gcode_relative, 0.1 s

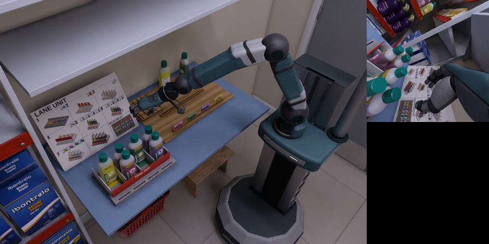R 531 -436 1109, 9 -46 -89, 90 -34 26, 48, tips 16 15 125, 21 78 126, 5 78 125. Base. Camera 1033 350 2022, -47 -50 -72, -73 68 1

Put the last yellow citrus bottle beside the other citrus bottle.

G91 G1 X-21.8 Y-15.7 Z-0.1 A2.7 B-3.0 C-5.4 S47.1
M100 (index) 0.0 -0.9 0.0
